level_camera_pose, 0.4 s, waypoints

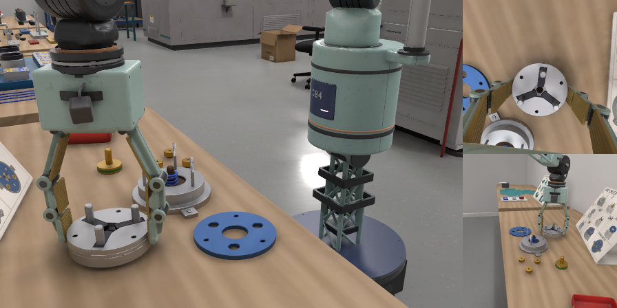R -183 348 581, 0 100 0, -100 0 4, 119. Camera 1231, 0 37 93, 100 1 0
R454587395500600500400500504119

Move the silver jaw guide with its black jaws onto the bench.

R454588395500600500400500504112
